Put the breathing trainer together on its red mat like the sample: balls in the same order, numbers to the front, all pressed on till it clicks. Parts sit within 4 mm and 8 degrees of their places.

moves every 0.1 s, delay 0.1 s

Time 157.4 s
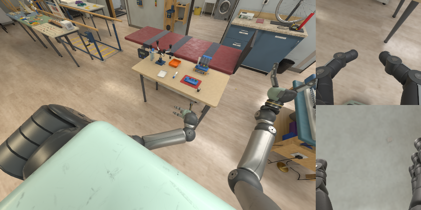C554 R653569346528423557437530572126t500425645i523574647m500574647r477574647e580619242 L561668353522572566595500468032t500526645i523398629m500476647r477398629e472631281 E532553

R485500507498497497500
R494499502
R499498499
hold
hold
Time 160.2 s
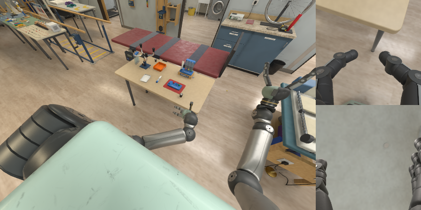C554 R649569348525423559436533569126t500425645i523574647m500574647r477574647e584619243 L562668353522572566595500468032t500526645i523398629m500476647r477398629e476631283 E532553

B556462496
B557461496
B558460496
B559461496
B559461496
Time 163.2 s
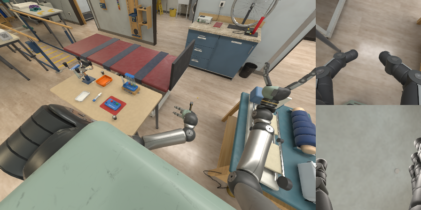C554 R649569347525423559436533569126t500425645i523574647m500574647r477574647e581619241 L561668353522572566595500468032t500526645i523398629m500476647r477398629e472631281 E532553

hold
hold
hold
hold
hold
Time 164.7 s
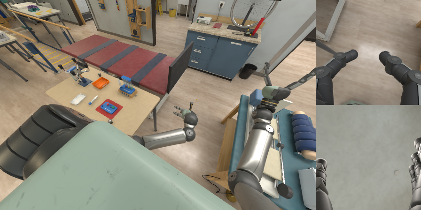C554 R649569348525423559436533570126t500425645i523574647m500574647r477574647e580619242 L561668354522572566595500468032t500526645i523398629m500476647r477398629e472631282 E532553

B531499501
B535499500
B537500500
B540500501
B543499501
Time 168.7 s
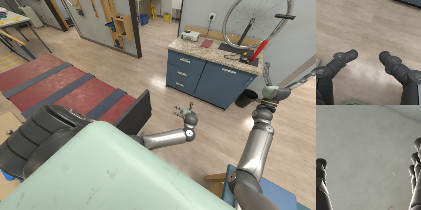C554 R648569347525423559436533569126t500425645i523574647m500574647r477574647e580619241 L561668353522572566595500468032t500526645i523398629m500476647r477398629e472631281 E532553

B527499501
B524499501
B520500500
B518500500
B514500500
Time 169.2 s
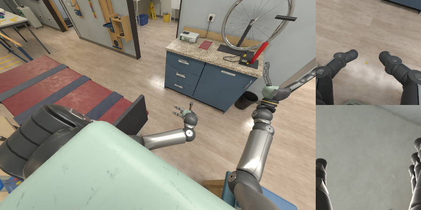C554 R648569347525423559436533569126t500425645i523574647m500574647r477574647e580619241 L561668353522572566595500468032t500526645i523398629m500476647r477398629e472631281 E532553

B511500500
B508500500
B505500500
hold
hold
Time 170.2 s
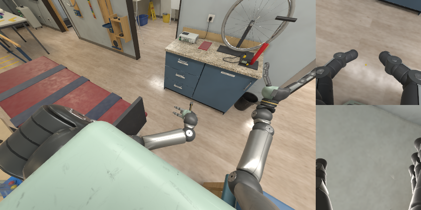C554 R649569347525423559436533569126t500425645i523574647m500574647r477574647e580619241 L561668353522572566595500468032t500526645i523398629m500476647r477398629e472631281 E532553

R499511499e502512501 L499511499e502513501
R498514498e501515501 L499514499e502516500
R498517499e501517501 L500517499e502518500
R499520499e502518501 L500521500e501519500
R499524499e502519501 L499524500e501521498
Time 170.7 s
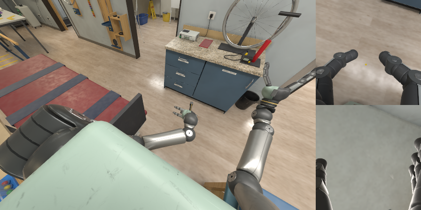C554 R649570347525423559436533569126t500425645i523574647m500574647r477574647e580619241 L561669353522572566595500468032t500526645i523398629m500476647r477398629e472631281 E532553

R499523499e502519501 L499522499e500520498
R498520499e502518501 L499521499e501520499
R498518499e502518501 L499519499e501520500
R499517499e502518502 L499518499e501519501
R499518499e502518502 L499519499e501520501
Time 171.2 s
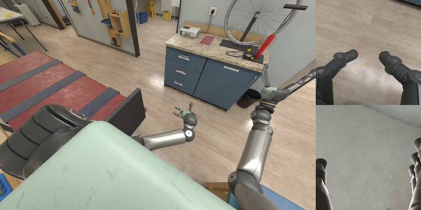C554 R649571347525423559436533569126t500425645i523574647m500574647r477574647e580619241 L561670353522572566595500468032t500526645i523398629m500476647r477398629e472631280 E532553

R499519500e502518501 L499519500e501520500
R498518500e502519501 L499518500e501520500
R499518499e501519501 L499518499e501520500
R499518499e501519502 L499518499e501520501
R499520499e501520501 L499520499e501521501
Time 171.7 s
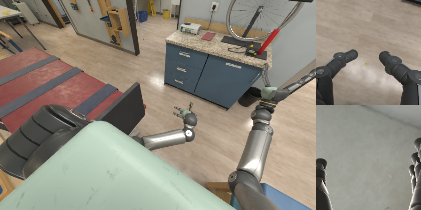C554 R649571347525423559436533569126t500425645i523574647m500574647r477574647e580619241 L561669353522572566595500468032t500526645i523398629m500476647r477398629e472631280 E532553

R499520499e502520501 L499521500e501521500
R499519499e501519501 L499520500e501520500
R498518499e501519501 L500518499e502519500
R498520499e501519501 L500519499e501520500
R499519499e502518501 L499519500e501520500
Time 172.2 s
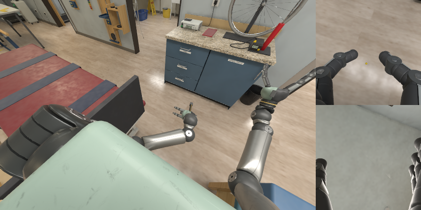C554 R649571347525423559436533569126t500425645i523574647m500574647r477574647e580619241 L561670353522572566595500468032t500526645i523398629m500476647r477398629e472631280 E532553

R499518500e502519501 L499519500e501520500
R499518500e502519502 L499518499e501520501
R499520499e501519501 L499520499e501520500
R499520499e501519501 L499520500e501520500
R499518499e501519501 L500518500e501519500
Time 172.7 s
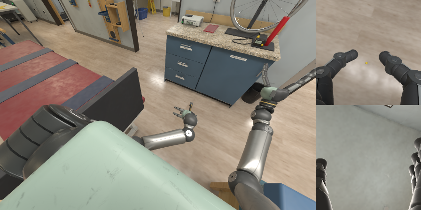C554 R649571347525423559436533569126t500425645i523574647m500574647r477574647e581619241 L561670353522572566595500468032t500526645i523398629m500476647r477398629e472631280 E532553

R499517499e501519501 L499518499e501520501
R498519499e501519501 L499519499e501520500
R498519499e501519501 L499520500e501520500
R499518500e501519501 L499518500e501520501
R499518500e502519502 L499518500e501520501
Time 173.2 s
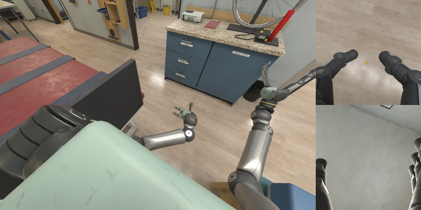C554 R649570348525423559436533569126t500425645i523574647m500574647r477574647e581619241 L561669353522572566595500468032t500526645i523398629m500476647r477398629e472631281 E532553

R499520499e502520501 L500520499e501521500
R499519499e501520501 L500520499e501521500
R499520499e501520501 L499521499e501521500
R499521499e502520501 L499521500e501521500
R499521499e502520501 L499521500e501521500
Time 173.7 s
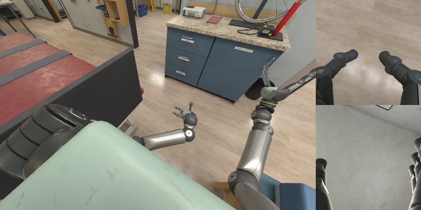C554 R649571347525423559436533569126t500425645i523574647m500574647r477574647e581619241 L561670353522572566595500468032t500526645i523398629m500476647r477398629e472631281 E532553

R499519500e501519501 L500519500e501520500
R499518500e501519501 L500518499e501520500
R499518499e501519501 L499518499e501520500
R499518499e501519501 L499519500e501520500
R499519499e501519501 L499519500e501520500
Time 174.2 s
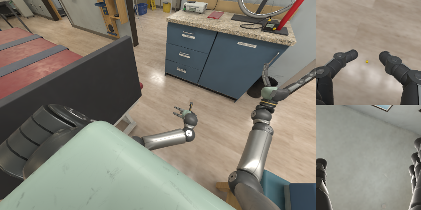C554 R649570348525423559436533569126t500425645i523574647m500574647r477574647e581619241 L561669353522572566595500468032t500526645i523398629m500476647r477398629e472631281 E532553

R499518500e501519501 L500518499e501520501
R499514500e501519501 L500515499e501519503
R499510499e501516501 L499511500e501516503
R499508499e500511501 L499508500e501511501
R499505499e500505501 L499505500e501506500
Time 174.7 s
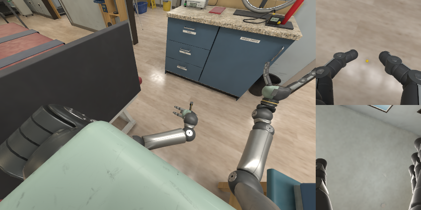C554 R649569348525423559436533569126t500425645i523574647m500574647r477574647e581619242 L561668353522572566595500468032t500526645i523398629m500476647r477398629e472631282 E532553

R499502499
hold
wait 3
L500500499
R499501500 L500502499
R499505500e501505501 L500505500e501506500
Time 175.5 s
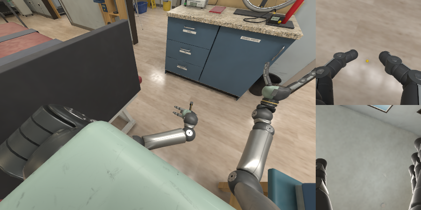C554 R649569348525423559436533569126t500425645i523574647m500574647r477574647e581619242 L561668353522572566595500468032t500526645i523398629m500476647r477398629e472631281 E532553

R499508499e501510501 L499508500e501511501
R499512499e501514501 L499512500e501514501
R499516499e501516501 L500516500e501517500
R499520500e501519500 L500520499e500520499
R499523500e502520500 L499524499e500521498
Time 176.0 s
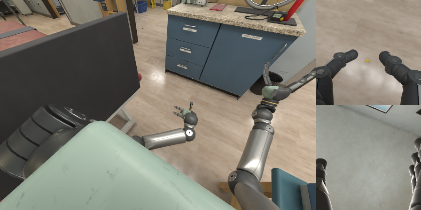C554 R649569348525423559436533569126t500425645i523574647m500574647r477574647e581620242 L561668353522572566595500468032t500526645i523398629m500476647r477398629e472632281 E532553

R499524499e502520500 L499525500e500521498
R499522499e501520500 L500522500e500521499
R499519499e501520501 L500519499e501520500
R499518499e501519501 L499518499e501520500
R499519500e501519501 L499519500e501520500
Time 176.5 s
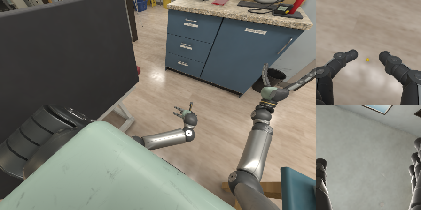C554 R649570348525423559436533569126t500425645i523574647m500574647r477574647e581620241 L561669353522572566595500468032t500526645i523398629m500476647r477398629e472632281 E532553

R499520500e501519501 L500520500e501520500
R499518499e501519501 L500519500e501520500
R499519499e501519500 L499519499e500520500
R499518500e501519500 L499519499e500520500
R499518500e501519501 L500518500e501520500
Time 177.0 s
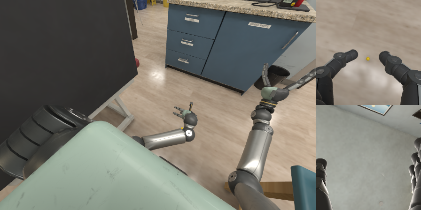C554 R649571348525423559436533569126t500425645i523574647m500574647r477574647e581620241 L561670353522572566595500468032t500526645i523398629m500476647r477398629e472632281 E532553

R499519499e501519501 L500519500e501520500
R500519499e501519501 L499519500e501519500
R500518500e501519501 L499519500e500520500
R499518500e501520501 L500519500e501520500
R499520499e501520500 L500520500e501521500
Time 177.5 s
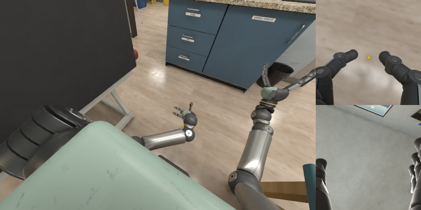C554 R649570348525423559436533569126t500425645i523574647m500574647r477574647e581620242 L561669353522572566595500468032t500526645i523398629m500476647r477398629e472632281 E532553

R499520499e501520500 L500519499e501521500
R499519499e501520500 L499519499e500520500
R499518500e501519501 L500519500e500520500
R499519500e501519501 L500520500e501520500
R499519500e501519501 L500519500e501520500
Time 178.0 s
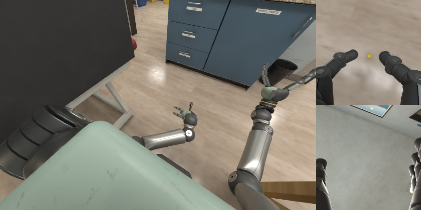C554 R649570348525423559436533569126t500425645i523574647m500574647r477574647e581620242 L562670353522572566595500468032t500526645i523398629m500476647r477398629e472632281 E532553

R499519499e501519500 L499519500e500520500
R500518499e501519501 L499518500e500520500
R500518499e501519501 L500519500e501520500
R499518500e501520501 L500519499e501520500
R499519500e501520500 L500518499e500520500
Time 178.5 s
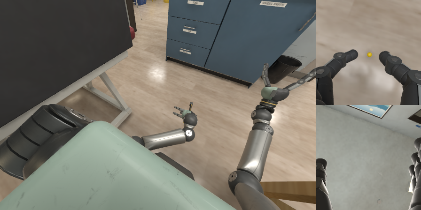C554 R649570348525423559436533569126t500425645i523574647m500574647r477574647e581620242 L561670353522572566595500468032t500526645i523398629m500476647r477398629e472632281 E532553

R499517499e501519501 L500516500e500520501
R499513499e500519502 L500514500e501519502
R499509500e500514502 L499510500e501515502
R500505500e501507501 L499505500e501508501
L500501500
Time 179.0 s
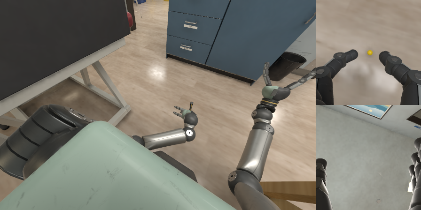C554 R649569348525423559436533569126t500425645i523574647m500574647r477574647e581619242 L561667353522572566595500468032t500526645i523398629m500476647r477398629e473631282 E532553

hold
hold
hold
L502512505500505500500
L504526510501511501500
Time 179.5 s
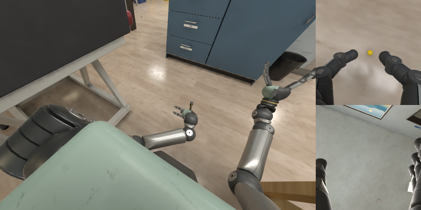C554 R649569348525423559436533569126t500425645i523574647m500574647r477574647e581619242 L562670354524572565594500465032t500526645i523398629m500476647r477398629e472631281 E532553

L505536513501515502500
L507542516501517501500e490502500
L508546517501519501500e494500507
L508546516501519501500e500497512
L507543512501516500500e506495515
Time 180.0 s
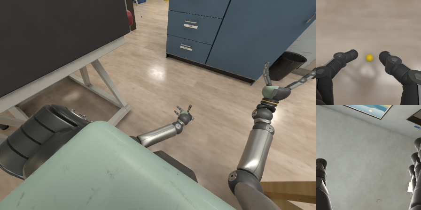C554 R649569348525423559436533569126t500425645i523574647m500574647r477574647e581619242 L567692363540572557579505438032t500526645i523398629m500476647r477398629e468631282 E532553

L505541509500512500500e510494516
R499499499 L503535505500507500500
L501527502500504500500
L500515500
hold
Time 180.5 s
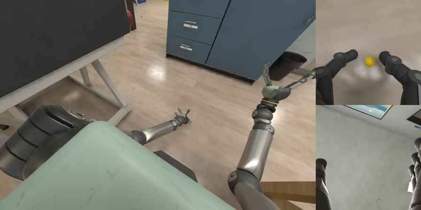C554 R649569348525423559436533569126t500425645i523574647m500574647r477574647e581619242 L569709365547572552570505429032t500526645i523398629m500476647r477398629e474629288 E532553

hold
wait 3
L501500501
hold
L501499500
hold
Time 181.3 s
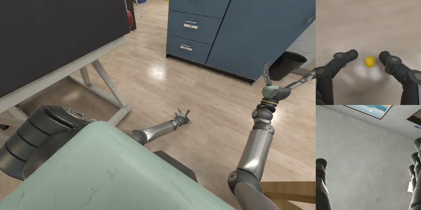C554 R649569348525423559436533569126t500425645i523574647m500574647r477574647e581619242 L569709365547572551570505429032t500526645i523398629m500476647r477398629e474629288 E532553

hold
hold
L499506498
L499513496
L500515497
L500513498t500497500m500502500
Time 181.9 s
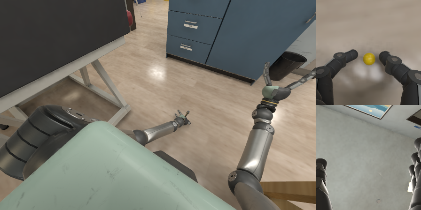C554 R649569348525423559436533569126t500425645i523574647m500574647r477574647e581619242 L569714364547572551570505429032t500526645i523398629m500476647r477398629e477628288 E532553

L499509499t500496499i500501501m500504499r500501501
L499504500i500503503m500504499r500503503
Lt500499500i500499500m500501500r500499500
Lt500497499i500501501m500503499r500501501
Li500501501r500501501
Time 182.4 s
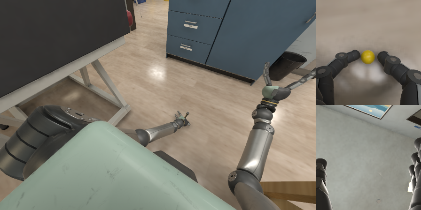C554 R649569348525423559436533569126t500425645i523574647m500574647r477574647e581619242 L569717364547572551570505429026t500523645i523398630m500479646r477398630e479627289 E532553

Li500502502r500503502
Li500501501m500501500
Li500501501r500501501
Lr500503502
Lt500498500i500501501
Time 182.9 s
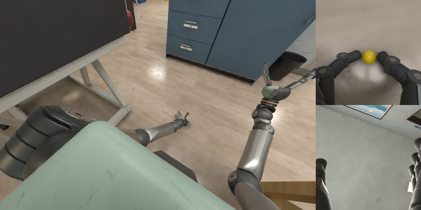C554 R649569348525423559436533569126t500425645i523574647m500574647r477574647e581619242 L569717364547572551570505429023t500522644i523401632m500482646r477401633e479627289 E532553

Lr500502502
Lr500501501
Lt500498500m500501500r500501501
Lr500501500
hold
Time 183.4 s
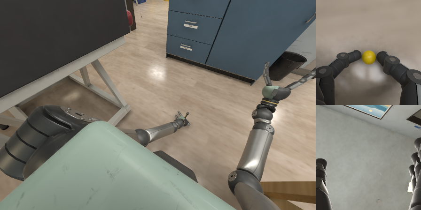C554 R649569348525423559436533569126t500425645i523574647m500574647r477574647e581619242 L569717364547572551570505429022t500522645i523401633m500482646r477405635e479627289 E532553

Lt500498500r500501500
hold
Lt500497500m500501500r500500501
hold
hold
Lt500497499m500501500r500499499
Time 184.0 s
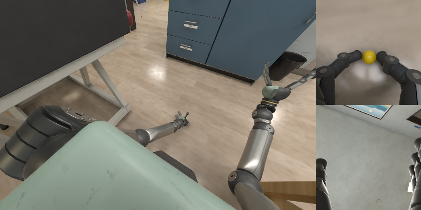C554 R649569348525423559436533569126t500425645i523574647m500574647r477574647e581619242 L569717364547572551570505429021t500521645i523401633m500483646r477404635e479627289 E532553

Lr500498498
hold
hold
R499497500 L499499500m500502500
R499494500e501494501 L499496500e502494502
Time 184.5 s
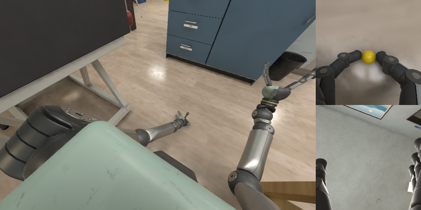C554 R649569348525423559436533569126t500425645i523574647m500574647r477574647e581619242 L569717364547572551570505429020t500520645i523401633m500483646r477406637e479627289 E532553

R499491500e501490500 L500491500e503489502
R500488499e501487500 L501487501e503486502
R500486499e501485500 L500485500m500503499e502485501
R499481500e501482500 L500482500e501482501
R499478499e501480501 L500479499e500480500
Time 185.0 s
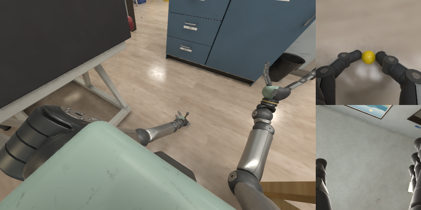C554 R649569348525423559436533569126t500425645i523574647m500574647r477574647e581618242 L569717364547572552570505429019t500520644i523401633m500483646r477406637e479626289 E532553

R500477499e500479501 L500476499t500498500e499480500
R499474500e501479501 L500474500e498480499
R499475500e501479501 L500476500e499480500
R500477499e501479501 L500477500e500480500
R499480499e501480500 L499480500e501480500
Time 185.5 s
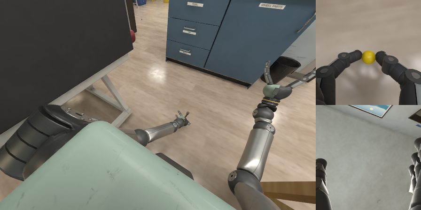C554 R649567348525423559436533569126t500425645i523574647m500574647r477574647e581618242 L569715364547572552570505429019t500520645i523401633m500483646r477406637e478627288 E532553

R499479499e501479500 L499479500e502479501
R499479499e501478501 L500479500e502478501
R499479499e501479501 L500479500e502479501
R500478500e501479501 L500478500e501480500
R500479500e501479501 L499479500e501479501
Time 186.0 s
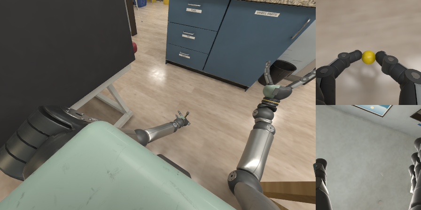C554 R649567348525423559436533569126t500425645i523574647m500574647r477574647e581618242 L569715364547572551570505429019t500520645i523401633m500483646r477406637e478626288 E532553

R499478499e501479501 L499479500e501479501
R499479499e501479500 L500479500e502479501
R499478499e501479501 L500478499e501479500
R499479500e501478501 L500478499e501479501
R499479500e501479501 L499480500e502479501
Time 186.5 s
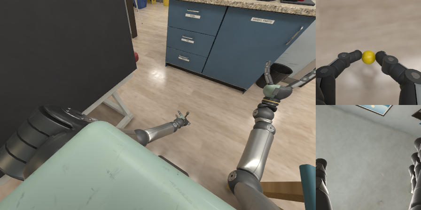C554 R649567348525423559436533569126t500425645i523574647m500574647r477574647e580618242 L569715364547572552570505429019t500520645i523401633m500483646r477406637e477627288 E532553

R500479499e501479500 L500480500e503479501
R500479499e501479500 L500479500e502479501
R499479499e501479501 L499478500e501480501
R499478500e501479501 L499478500e501479501
R499479499e501479501 L500480499e502479501
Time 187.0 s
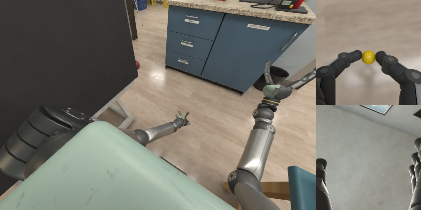C554 R649567348525423559436533569126t500425645i523574647m500574647r477574647e580618242 L569715364547572552570505429019t500520645i523401633m500483646r477406637e477627288 E532553

R499479499e501479500 L500480500e503479501
R499480499e501479500 L500479500e502479501
R499479499e501479501 L500478500e501479501
R499478500e501479501 L500479500e501479501
R499479500e502479501 L499480499e502479501
